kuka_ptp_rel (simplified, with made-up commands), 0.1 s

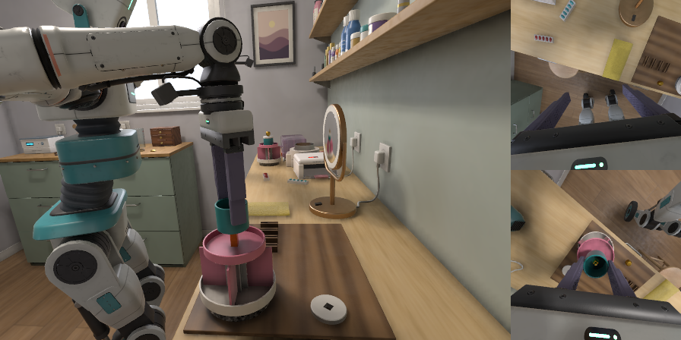R joints 106 100 -100 111 -90 96 6, 317 -508 184, 1 1 -100, -10 100 1, 54. L joints 124 6 -110 83 -54 81 -112, 440 -12 291, 0 0 -100, 0 -100 0, 128. Torso joints 375. Base. Camera 228 -921 361, 30 92 -25, 94 -33 -5

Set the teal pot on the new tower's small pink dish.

R: PTP_REL {A1 -0.99, A2 0.05, A3 -0.88, A4 0.02, A5 -0.53, A6 -1.78, A7 -0.04}
R: GRIP(48.7)
